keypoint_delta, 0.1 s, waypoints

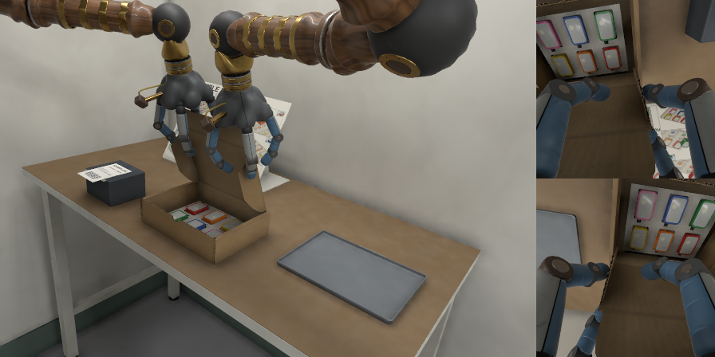R -19 322 862, 16 97 20, -26 -15 95, 64, tips 0 -42 179, 41 0 179, 0 42 179, -41 0 179. L -158 320 974, 16 97 20, -99 15 3, 64, tips 0 42 179, 42 0 179, 0 -41 179, -41 0 179. Base. Camera 1319, 3 38 92, 100 -9 0

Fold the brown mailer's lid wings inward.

R500501500497500506499501497t500503499i500500500m500501500r500500500 L500502498506499501497500500t500496498i500500500m500500500r500500500 B500500500
